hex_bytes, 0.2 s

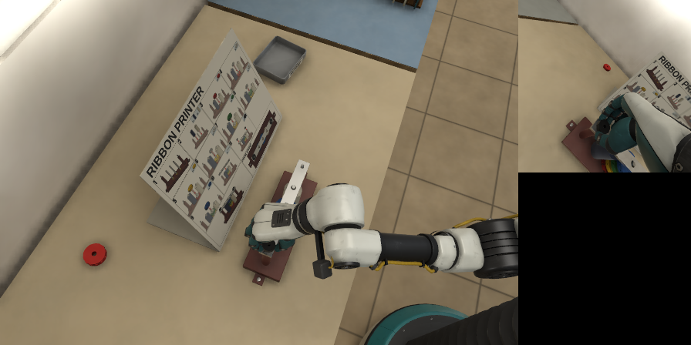R 59 848 294, 0 100 0, -99 0 14, 20, tips 15 30 124, 21 65 125, 4 64 125, -12 59 122, -27 61 109. Base. Camera 977, 4 88 48, 100 -5 0

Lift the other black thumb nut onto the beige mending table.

7F67B8772800800800F2B8017F38078007E87FB8008008008007F18007FF7F4800800800800
